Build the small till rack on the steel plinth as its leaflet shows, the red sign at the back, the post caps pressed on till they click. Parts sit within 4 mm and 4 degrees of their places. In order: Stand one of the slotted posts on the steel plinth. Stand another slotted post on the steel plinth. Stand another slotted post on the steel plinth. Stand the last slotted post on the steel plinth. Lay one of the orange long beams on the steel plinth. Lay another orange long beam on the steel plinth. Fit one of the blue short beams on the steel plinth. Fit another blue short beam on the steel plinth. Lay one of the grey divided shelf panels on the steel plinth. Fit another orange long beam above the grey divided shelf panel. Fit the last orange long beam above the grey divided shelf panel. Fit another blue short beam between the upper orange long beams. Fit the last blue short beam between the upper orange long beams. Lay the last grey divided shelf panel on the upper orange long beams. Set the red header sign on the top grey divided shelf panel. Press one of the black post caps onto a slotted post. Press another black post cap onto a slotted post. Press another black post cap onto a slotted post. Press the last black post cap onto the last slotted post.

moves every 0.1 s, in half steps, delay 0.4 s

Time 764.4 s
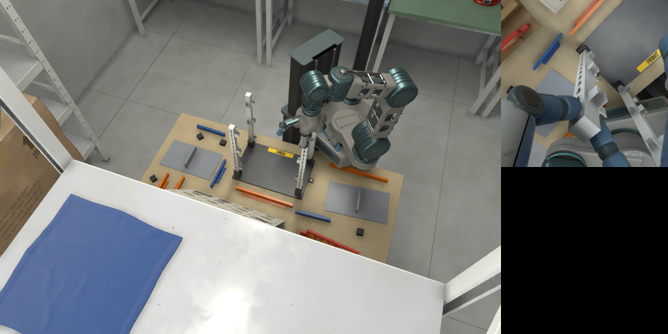C558 R535770442500600500536500593013t500483656i597500656m500516657r392500651e603725458

hold
R501506498
R501500498
R500496500
R500490500
R500486500
R500488500
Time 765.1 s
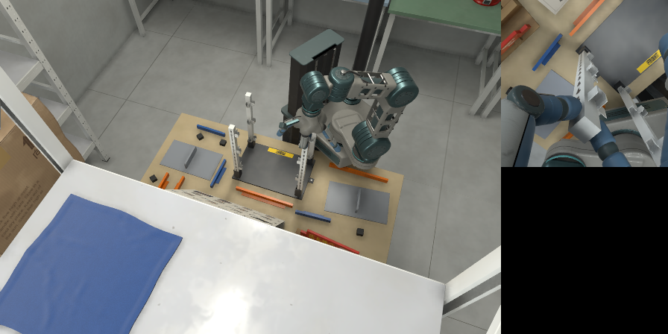C558 R535771442499600500536500593013t500483656i597500656m500516657r392500651e604725458

hold
R500496500
hold
hold
R499502502
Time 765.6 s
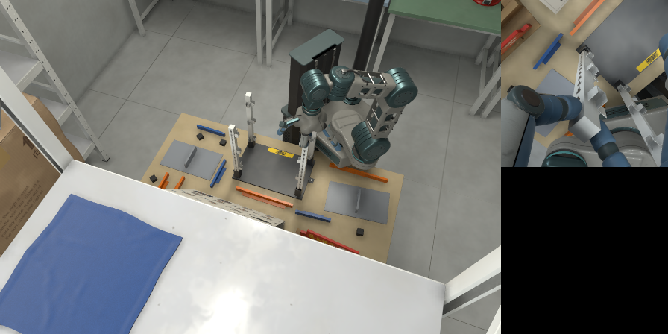C558 R536769442500600500536500593013t500483656i597500656m500516657r392500651e603725458

hold
R499502502
R497504501
R497504501
R499504502
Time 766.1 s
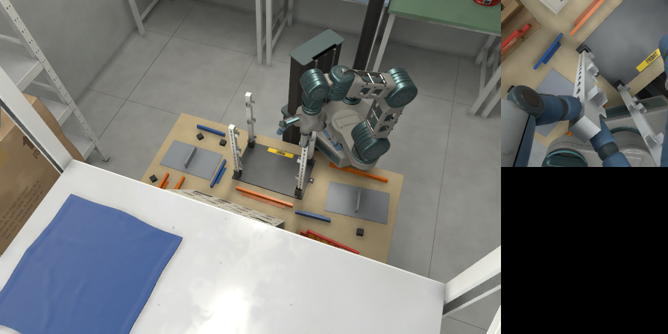C558 R535768442500600500536500593013t500483656i597500656m500516657r392500651e603725458

R499504502
R500506500
R500510500
R500512500
R500508500
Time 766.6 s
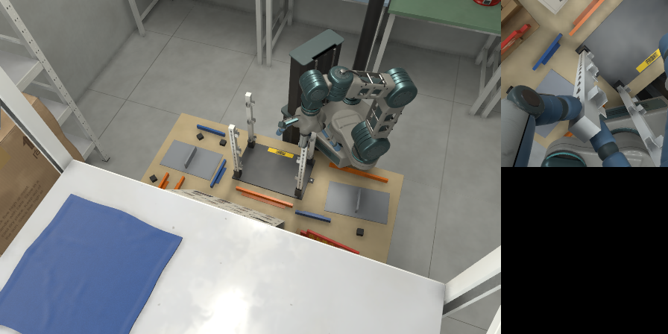C558 R535770443500600500536500593013t500483656i597500656m500516657r392500651e603725458

hold
hold
hold
R502504501
R502512501
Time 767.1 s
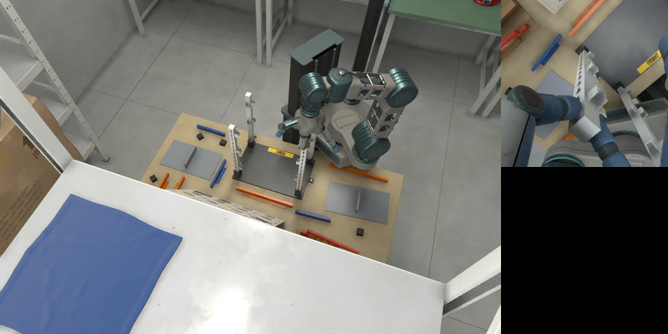C558 R535772443500600500536500593013t500483656i597500656m500516657r392500651e603725458

R501520503
R501524503
R501528503
R500532500
R499530502
R499524502
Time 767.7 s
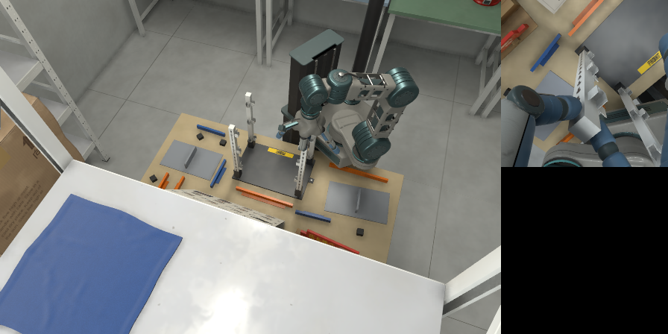C558 R535775443500600500536500593013t500483656i597500656m500516657r391500651e604725458

R502516501499500502500
R501510498
R502504501500500500500
hold
R500502500
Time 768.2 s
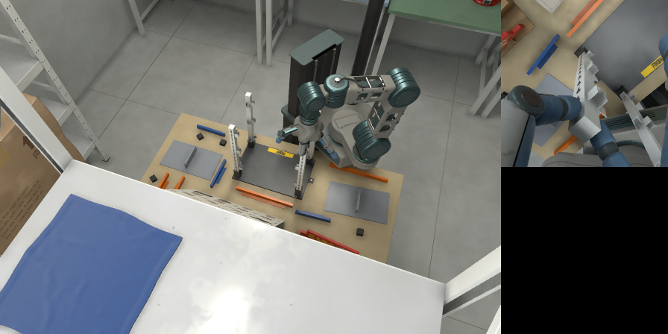C558 R535783443500600500536500593013t500483656i597500656m500516657r391500651e605725458

hold
Rt500514492m500476485
Rt500505498m500492496
R500500500t500499500m500501500
Rt500497500m500503500
R500498500t500495500m500505500
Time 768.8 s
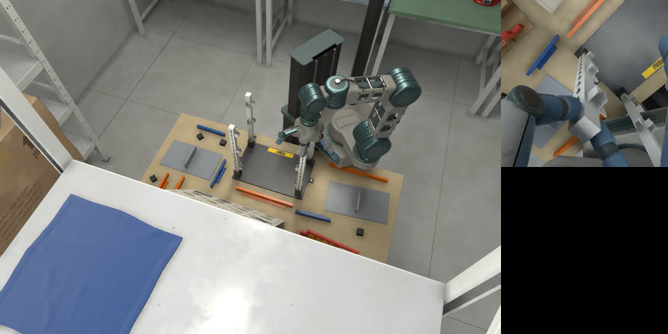C558 R535784443500600500536501593014t500483656i597500656m500516657r391500651e606725458

R500488500t500491500i513500493m500509500r493500495
R500476500i518500489r489500492
R500466500t500496501i520500488r491500493
R500462500i516500489r494500495
R500470500i510500492r494500495
R500480500i506500495r494500495
R500490500i504500497
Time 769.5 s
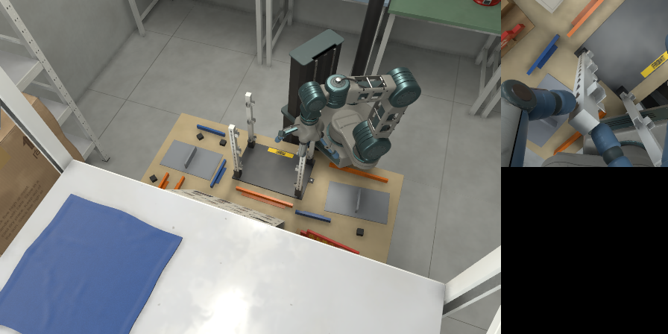C558 R535781443500600500536500593031t500474657i606500651m500524657r387500647e606725458

R500496500
hold
Rr499500499
hold
Rt500491503i496500503m500509503r503500503
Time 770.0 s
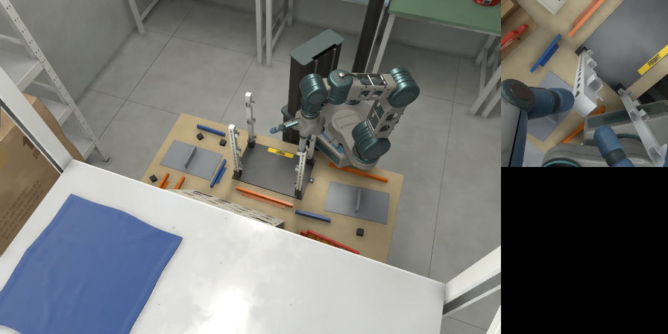C558 R535775443499600500536501593034t500473657i623500640m500527657r377500640e604725458

Rt500471506i487500510m500531507r513500510
Rt500451504i477500516m500548504r524500516
Rt500445498i474500516m500558498r527500516
Rt500460494m500543494
Rt500479494
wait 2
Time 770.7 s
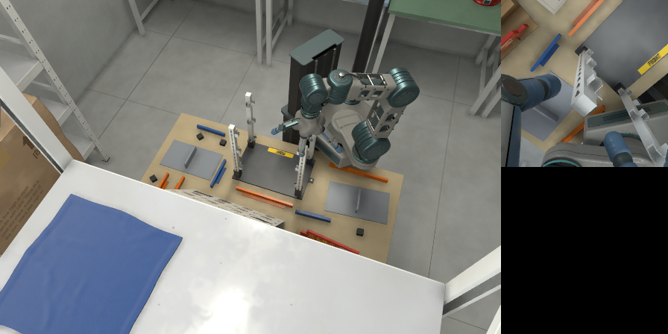C558 R535774443500600500536500593084t500447664i613500647m500551663r387500647e604725458

R526498474500494500500t500505500i493500500m500495499r507500500
R556494448500486500500t500513500i487500500m500489500r513500500
R582490427500476500500m500488500r512500500
R590490413500470500500t500511500i489500500m500489500r512500500
R594490408500472500500t500512500i489500500m500489500r512500500
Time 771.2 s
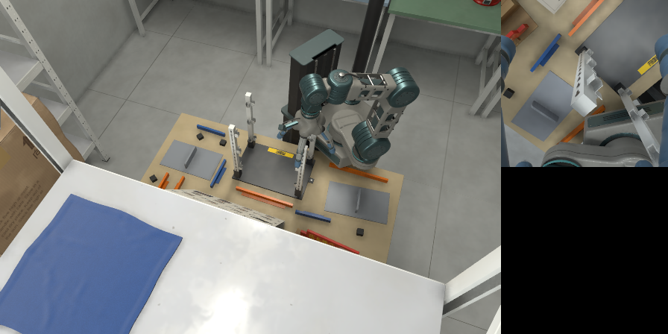C558 R535774443500600500536500593160t500407657i594500658m500593658r406500657e604725458

R595490414498476499500t500512500i489500500m500489500r512500500
R578490432498482499500t500512500i489500500m500489500r512500500
R555494453499488497500t500512500i490500500m500489500r512500500
R528496473t500512500i489500500m500489500r512500500
Rt500512500i489500500m500489500r512500500
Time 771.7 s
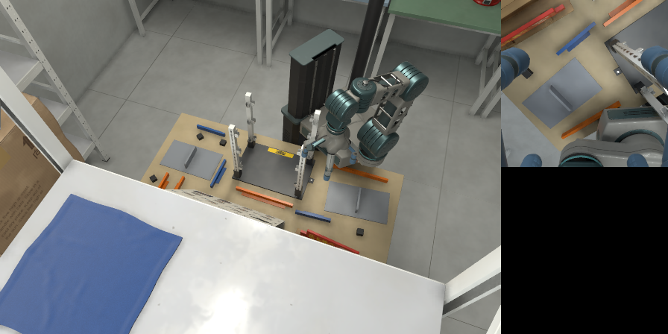C558 R555772424499600501516499599135t500424658i579500658m500578658r422500658e612725465

Rt500512500i489500500m500489500r512500500
Rt500512500i489500500m500489500r512500500
Rt500512500i489500500m500488500r512500500
Rt500512500i488500500m500488500r512500500
Rt500512500i487500500m500488500r512500500
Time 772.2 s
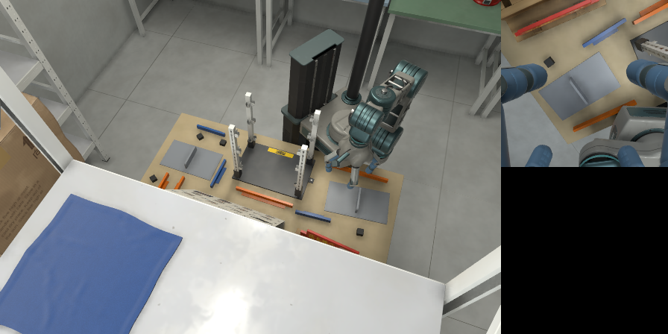C558 R568771413500600501507499600100t500443658i563500658m500562658r440500658e612725466

Rt500512500i487500500m500487500r512500500 B499500501
Rt500505500i487500500m500487500r513500500 B493500507
Rt500505500i488500500m500488500r506500500 B482500516
Ri493500500m500493500r506500500 B471499526
R499498504t500502499i497500499m500497499r503500499 B461499535
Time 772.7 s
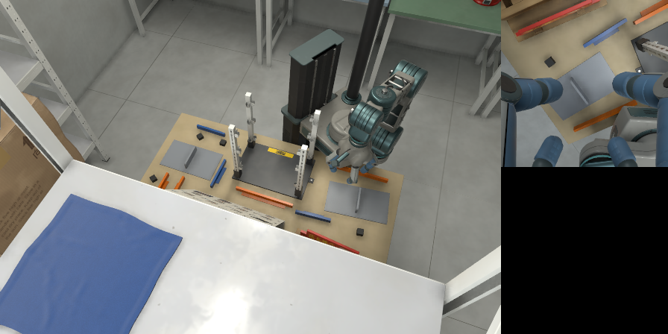C558 R568771413500600500507500600066t500461658i547500658m500546658r457500658e612725466

Rt500501500i498500500m500498500r503500500 B453498542
Rr501500500 B446498549
Ri498500500m500499500 B441497553
B438497556
B436497557
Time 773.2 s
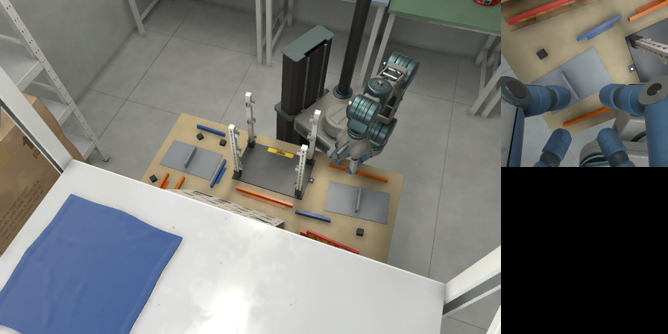C558 R568771422500600500499500600043t500469658i532500658m500532658r468500658e608725479

B436497556
B439497554
B444497550
B451498544
B458498536
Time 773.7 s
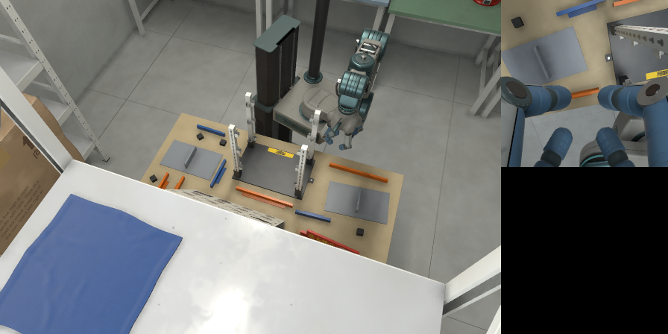C558 R563771446500600500479500598042t500470658i531500658m500530658r469500658e590725510

B467499528
B478499519
B489499509
R502502497 B496499499
B495499488
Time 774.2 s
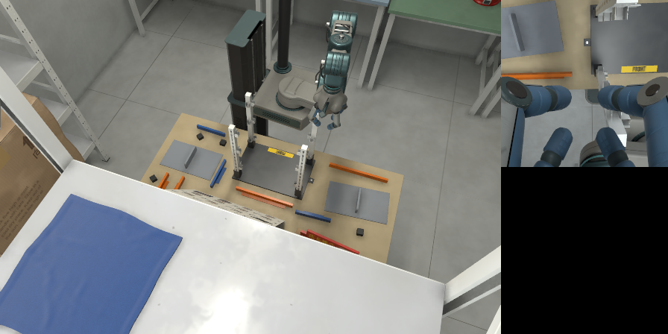C558 R554771466500600500461500592042t500470658i531500658m500530658r469500658e569725534

B490500477
B485500466
B481500456
R498500499 B476501446
B472501437
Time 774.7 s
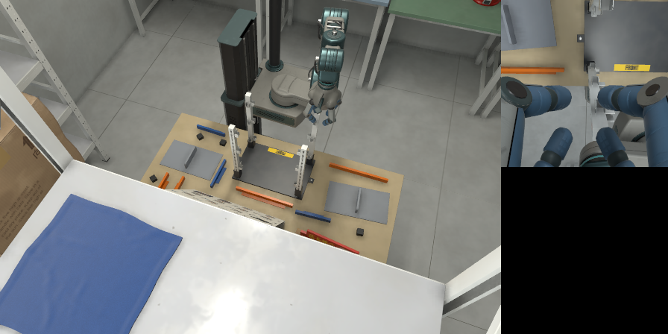C558 R550771470500600500459500591042t500470658i530500658m500530658r469500658e563725538

B469502431
B467502426
B465502422
B464503421
B465503420
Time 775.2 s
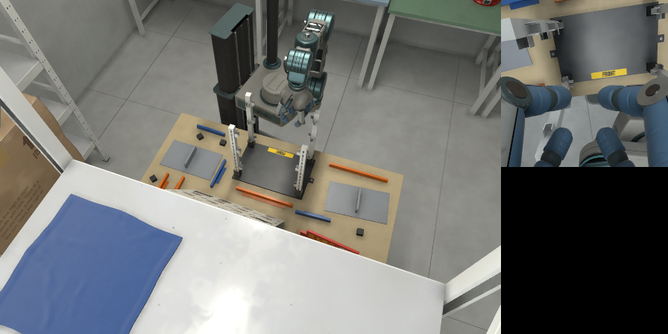C558 R523771470500600500475500597042t500470658i530500658m500530658r469500658e548725535

B465503423
B466503428
B469503433
B472502440
B475502449
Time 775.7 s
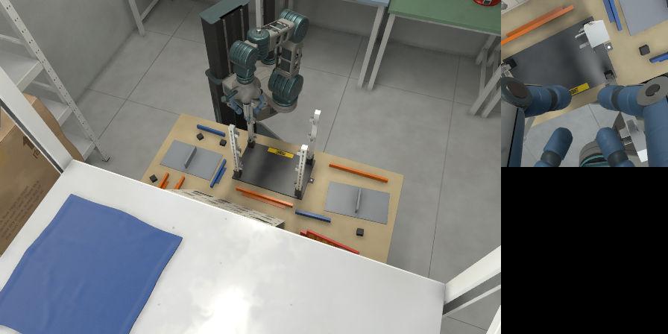C558 R480771480500600500504500600042t500470658i530500658m500530658r469500658e524725535

B480502457
B484501467
B489501479
R503500499 B494501489
R503500499
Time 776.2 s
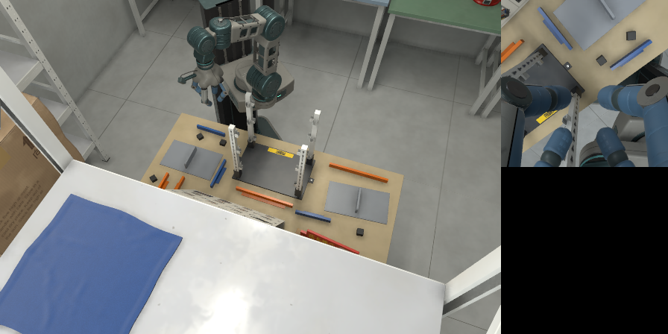C558 R448771499500600500529500596042t500470658i530500658m500530658r469500658e503725541

hold
hold
hold
R520492473500490500500 B500500500
R545484443500480500500
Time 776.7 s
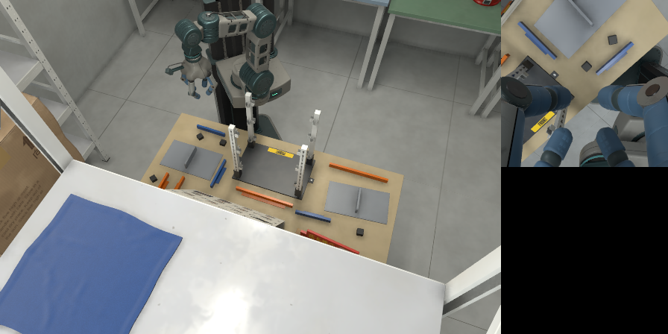C558 R439771506500600500536500593042t500470658i530500658m500530658r469500658e497725544

R564478420500474500500
R575478408500472500500
R583488404498470499500
R585498403498466499500
R587508404498466499500
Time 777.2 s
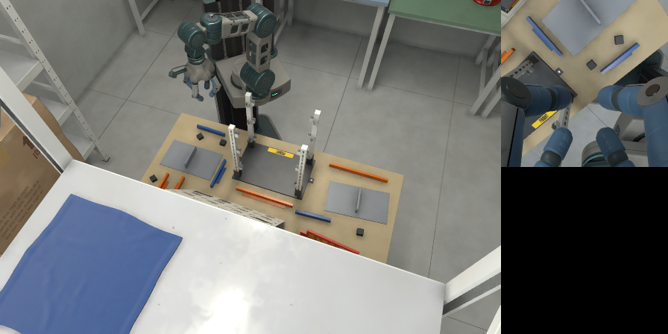C558 R444769500500600500529500596042t500470658i530500658m500530658r469500658e497725544

R587520404498470499500
R583542411498474499500
R578566422498476499500
R566588436498478499500
R556602448497482498500
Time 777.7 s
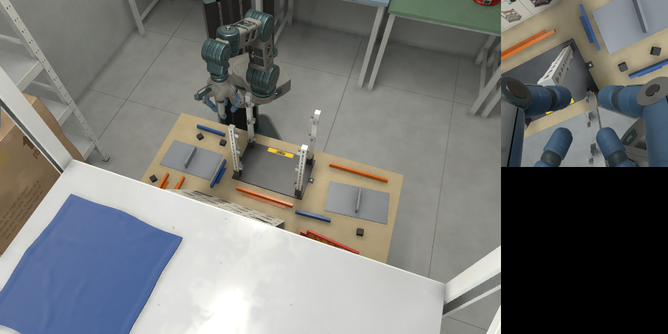C558 R466767475499600501500499600042t500470658i530500658m500530658r469500658e496725536

R544610459497486498500
R540616469497488501500
R534620474497488501500e522518474
R530622477497488501500
R528624480498490499500
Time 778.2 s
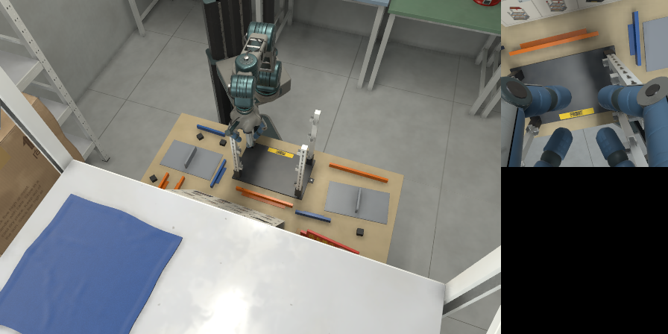C558 R485785456500600501479499598042t500470658i530500658m500530658r469500658e499728525

R527624482498492499500
R525624483497490501500
R523620487497488501500
R517596489497490501500
R509568494497492501500
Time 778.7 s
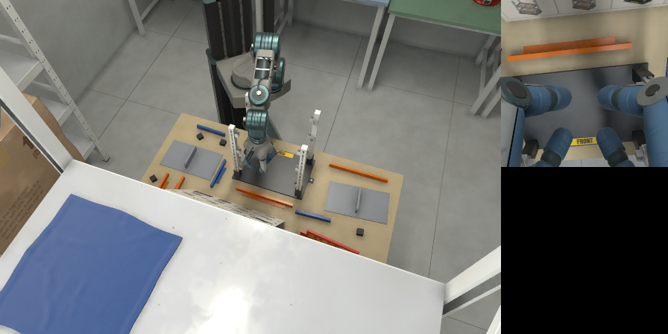C558 R494817449500600501469499595042t500470658i530500658m500530658r469500658e503733517

R506534499
R502512501500498500500
hold
hold
hold
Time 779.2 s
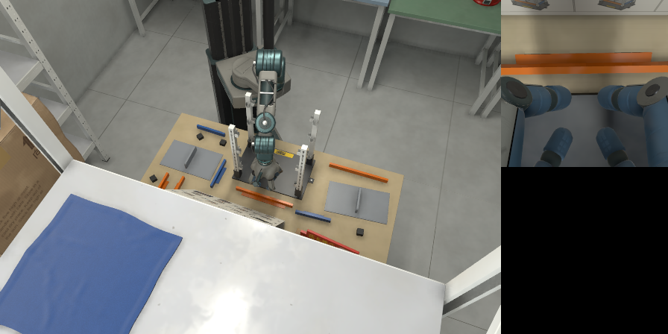C558 R500845445500600500460500592042t500470658i530500658m500530658r469500658e505741506

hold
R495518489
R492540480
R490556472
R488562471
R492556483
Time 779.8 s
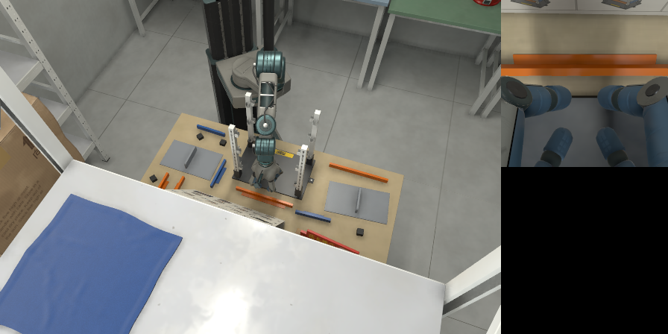C558 R500846445500600500460500591042t500470658i530500658m500530658r469500658e505742506

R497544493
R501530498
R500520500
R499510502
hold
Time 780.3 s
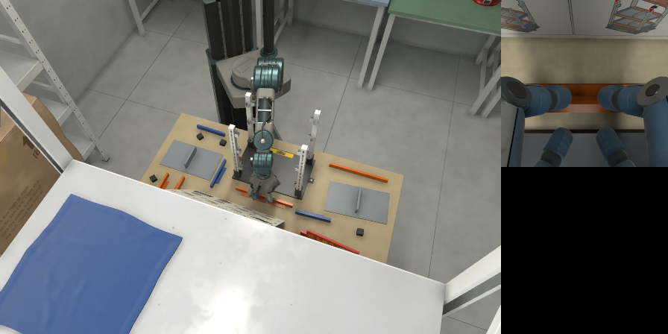C558 R497860439500600501460499591042t500470658i530500658m500530658r469500658e502751496

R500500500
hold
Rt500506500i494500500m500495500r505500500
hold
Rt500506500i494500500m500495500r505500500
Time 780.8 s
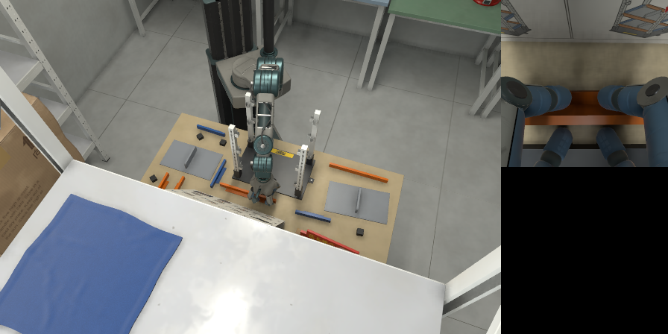C558 R497865439500600500460500591042t500470658i530500658m500530658r469500658e502753494

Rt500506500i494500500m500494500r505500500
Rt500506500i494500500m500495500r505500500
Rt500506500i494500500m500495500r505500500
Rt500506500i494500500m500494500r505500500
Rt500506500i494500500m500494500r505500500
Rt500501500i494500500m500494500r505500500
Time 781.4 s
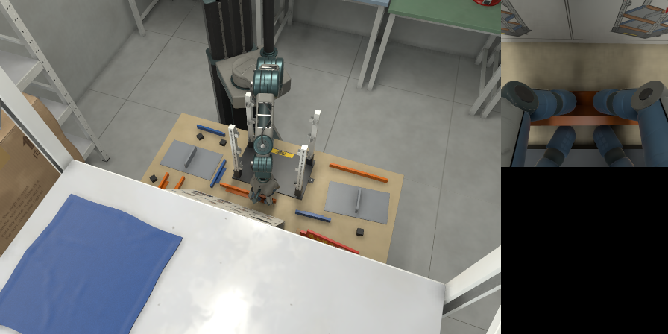C558 R497865439500600500460500591029t500477658i524500658m500525658r475500658e502753494

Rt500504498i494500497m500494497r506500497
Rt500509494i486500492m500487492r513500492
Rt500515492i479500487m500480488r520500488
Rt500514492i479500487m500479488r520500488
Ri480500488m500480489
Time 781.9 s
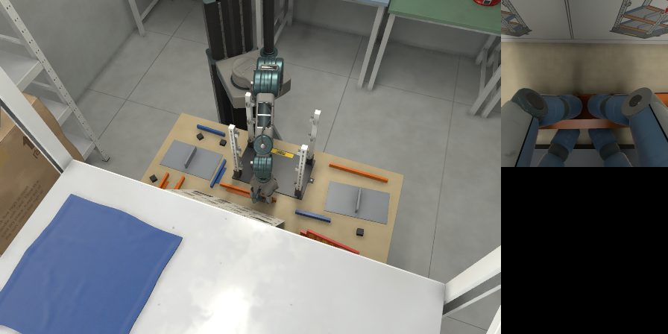C558 R497865439500600500460500591017t500483659i518500659m500519659r480500659e502753494

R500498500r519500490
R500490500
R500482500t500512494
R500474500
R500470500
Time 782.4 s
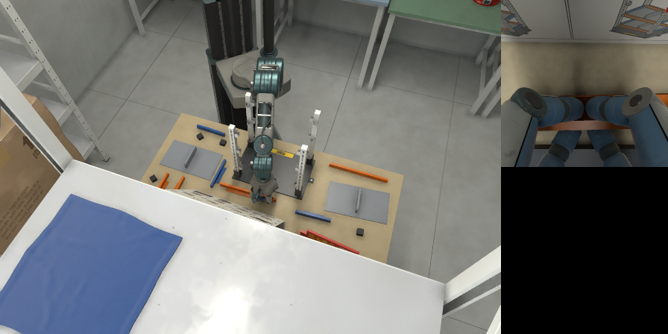C558 R497865439500600500459500591013t500485657i516500657m500517657r482500656e502753494

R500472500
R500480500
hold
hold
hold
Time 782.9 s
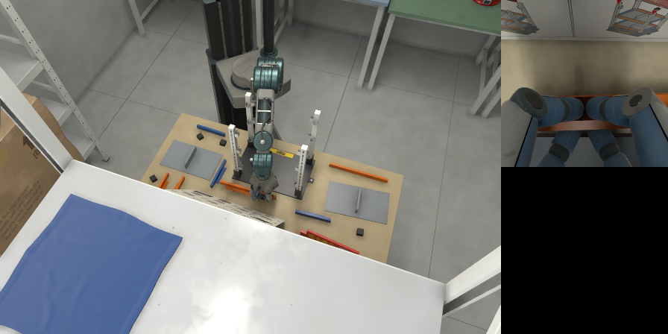C558 R497859439500600500460500591013t500485657i515500657m500517657r482500656e502751496

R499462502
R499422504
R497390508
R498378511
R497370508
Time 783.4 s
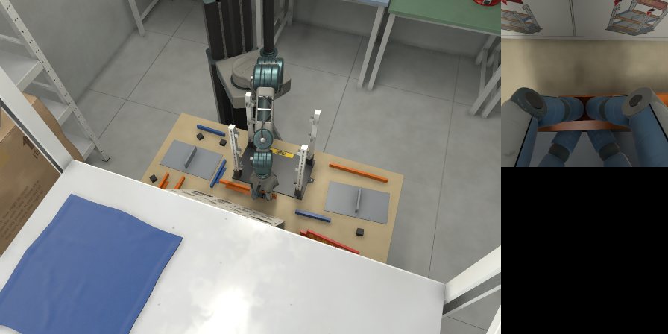C558 R497857439500600500460500591013t500485657i515500657m500517657r482500656e502750497

R499368509502502501500
R498370511
R498372511
R497372512
R498374513
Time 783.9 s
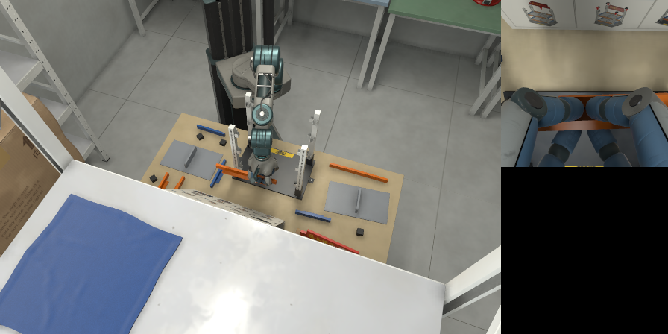C558 R497826441500600499460501592013t500485657i515500657m500517657r482500656e503738508

R501374517
R503378524
R511392541502502501500m500479488
R524414559502504501500
R540462567500506500500
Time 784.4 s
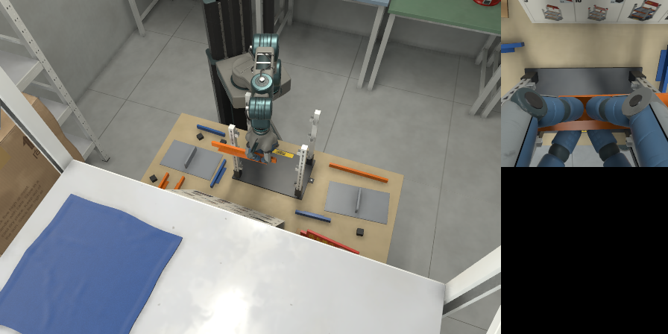C558 R497791445500600499460500592013t500485657i515500657m500517657r482500656e502732516

R547514567501508498500
R542550556503506499500
R531568547502504501500e535494559
R523582541e541498554
R522594543500502500500e537500549
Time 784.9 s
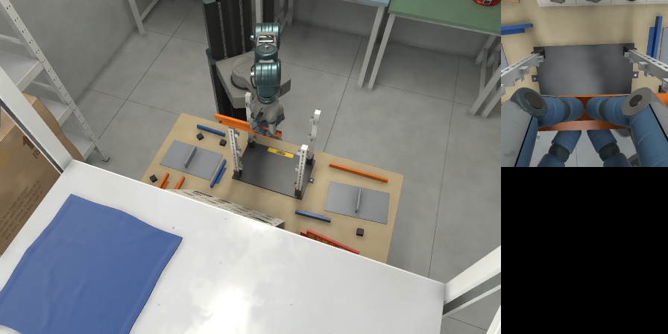C558 R503772458500600499464501593013t500485657i515500657m500517657r482500656e504728525

R515602543500502500500e526498541
R513608542501502503500
R514610540
R514612540
R510612540499502502500
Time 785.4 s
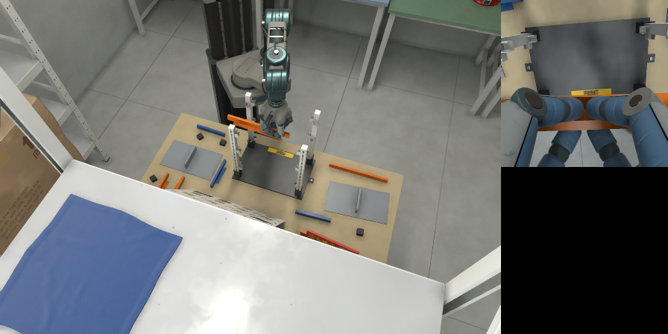C558 R510793471501600500467500594013t500485657i515500657m500517657r482500656e513726542

R509608537
R510596533499500502500
R507582529
R506558520499500502500
R504534512
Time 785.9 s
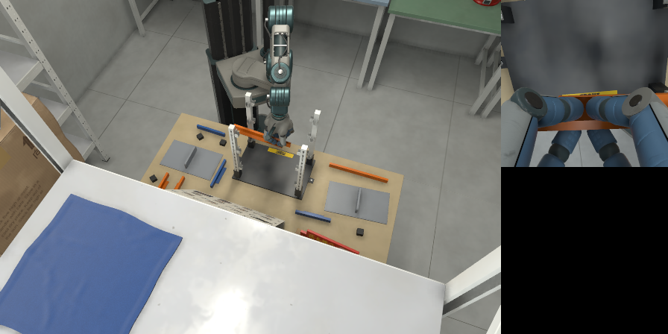C558 R513824482499600500468500595013t500485657i515500657m500517657r482500656e516726546

R501514506499500502500
hold
hold
hold
R507500500501502498500
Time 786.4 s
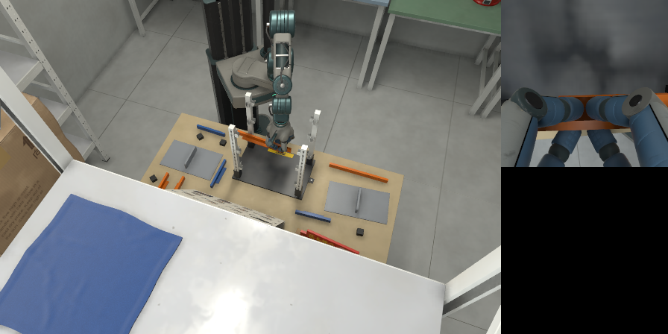C558 R515841487499600500468500595013t500485657i515500657m500517657r482500656e518728542

R516500501502502497500
R516500505
R508500513
R502500516
R497500515500502500500
R496500514t500511495m499480488
